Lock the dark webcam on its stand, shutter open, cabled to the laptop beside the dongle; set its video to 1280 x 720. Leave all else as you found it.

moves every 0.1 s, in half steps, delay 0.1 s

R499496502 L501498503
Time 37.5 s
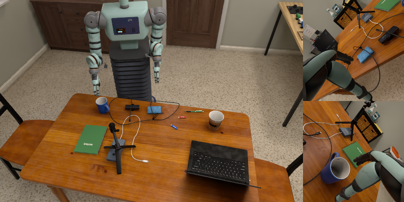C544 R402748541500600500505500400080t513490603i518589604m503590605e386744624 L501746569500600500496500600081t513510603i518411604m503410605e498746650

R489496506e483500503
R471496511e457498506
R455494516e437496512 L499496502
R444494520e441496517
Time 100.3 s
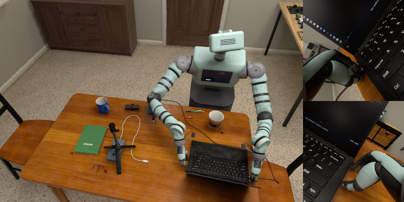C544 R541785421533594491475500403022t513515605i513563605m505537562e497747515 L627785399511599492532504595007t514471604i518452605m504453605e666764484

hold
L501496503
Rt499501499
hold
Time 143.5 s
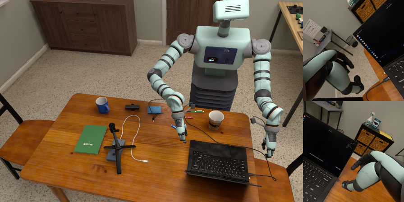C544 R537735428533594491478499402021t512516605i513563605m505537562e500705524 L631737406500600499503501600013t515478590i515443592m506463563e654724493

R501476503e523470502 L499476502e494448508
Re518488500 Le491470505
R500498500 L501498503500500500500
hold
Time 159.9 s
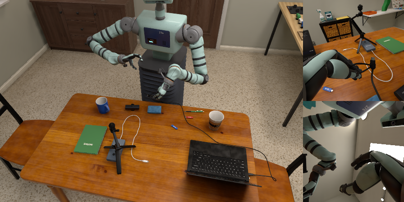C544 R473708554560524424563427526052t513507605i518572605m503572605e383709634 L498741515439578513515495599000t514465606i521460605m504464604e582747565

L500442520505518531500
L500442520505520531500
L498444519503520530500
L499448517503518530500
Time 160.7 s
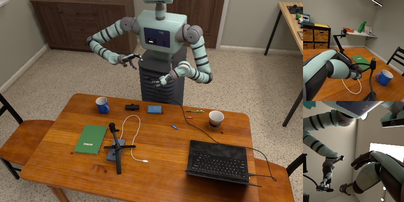C544 R473708554560524424563427526052t513507605i518572605m503572605e383709634 L497721522420550533538500593000t514465606i521460605m504464604e588745564

hold
L501498503
hold
hold
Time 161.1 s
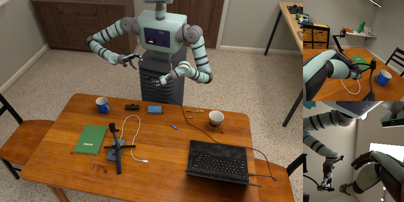C544 R473708554560524424563427526052t513507605i518572605m503572605e383709634 L497721522420550533538500593000t514465606i521460605m504464604e588745564

L501498503
hold
L501498503
hold
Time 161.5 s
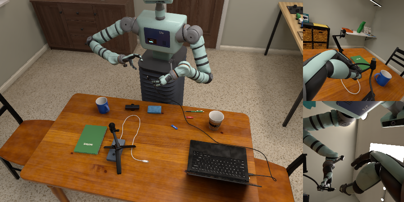C544 R473708554560524424563427526052t513507605i518572605m503572605e383709634 L497721522420550533538500593000t514465606i521460605m504464604e588746564

hold
R500502491492492498500i500499500m500499500 L497500501504510506500
R499508479483484499500t500501500i500500499m500499500 L495502497508518511500
R497514470478478499500t500505500i500497500m500498500 L494504495510522511500e495498491
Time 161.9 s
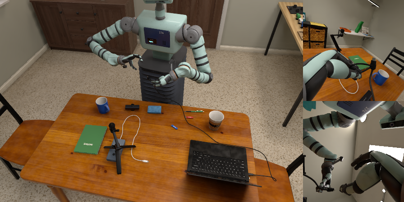C544 R473709552565519426561428535051t513507605i518571605m503571605e384710631 L496721522420546540544499590000t514465606i521460605m504464604e588745564

R496514465477476498500t500502500i500498500m500498500 L494504495509524513500
R496514465476476500500t500505500i500496501m500498500 L493504497511526514500
R497514468476476500500t500501500i500499500m500498500 L493504497511526514500
R499514469477476498500t500504500i500497500 L492504498510526516500
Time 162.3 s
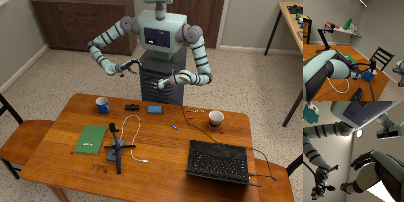C544 R472712545578505437551436558044t513512605i518568606m503569605e388713618 L494722521426534558561497579000t514465606i521460605m504464604e586744561

R497514468477476498500t500499500i500500499 L492504498510526516500
R497514468478476501500t500499500i500499500m500499500 L493502497509524513500
R499512464476476500500t500499500 L493502497507522512500
R507510466478478499500m500498500 L494502499507518510500
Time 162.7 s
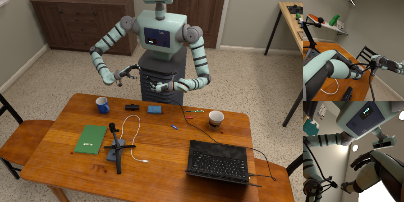C544 R472716537588494453537448577043t513511605i518567605m503568605e396715603 L493723521435522573575500567000t514465606i521461605m504464604e582743557

R517506468483482499500 L496502500506514507500
R527500475489490499500m500499500 L496500503503508504500
R534494485
R522494495 L501496503
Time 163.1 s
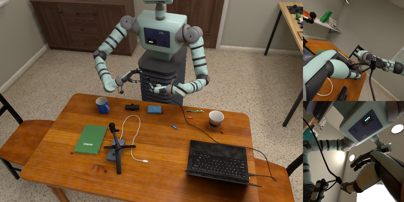C544 R477716531592489462529455584042t513511605i518567605m503567605e404715593 L492724521440517578579500561000t514465606i521461605m504464604e580743555

hold
R501496503
hold
hold
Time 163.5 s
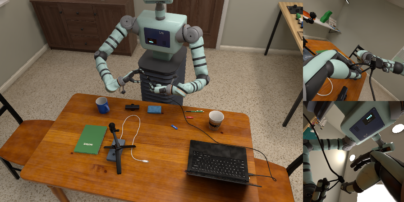C544 R478716531592490462530455584042t513511605i518567605m503567605e404715593 L492724521440518578579500561000t514465606i521461605m504464604e580743555

hold
R499498502
R498498504
hold
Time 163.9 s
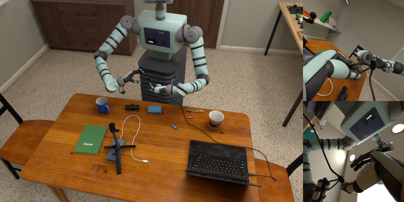C544 R478716531592490462530455584042t513511605i518567605m503567605e404715593 L492724521440518578579500561000t514465606i521461605m504464604e580743555

hold
hold
R512496499500504500500t500501500m500499500
R521494497502508501500t500505500i500497500m500498500
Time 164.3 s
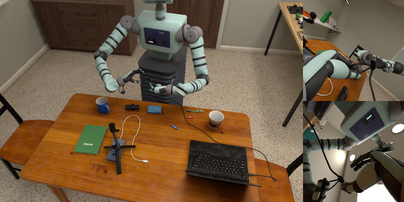C544 R479716531591490461531455584042t513512605i518567605m503566605e404715593 L492724521440518578579500561000t514465606i521461605m504464604e580743555

R524494496501510503500t500502500i500498500m500498500
R522494495502508501500t500505500i500495500m500495500
R523496493502506501500t500505500i500495500m500495500
R523496493500506500500i500495500m500495500
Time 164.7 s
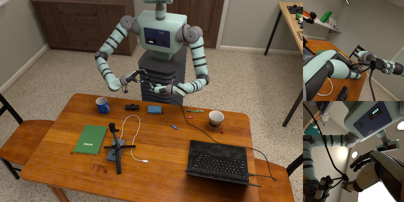C544 R485716529589491455537454581031t513517605i518561605m503561605e405717593 L492724521440518578579500561000t514465606i521461605m504464604e580743555

R523494493500504500500t500501500i500499500m500499500
R520496494t500507499i500495499m500497499
R512496497t500502500i500499500m500499500
Rt500505499i500497499m500498499
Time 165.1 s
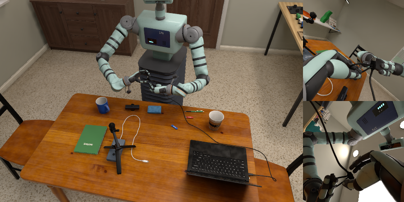C544 R488715527588491454537454580024t513522604i518558605m504559605e407717591 L492724521440518578579500561000t514465606i521461605m504464604e580743555

Rt500499500i500501500m500500501
hold
hold
Rm500500499
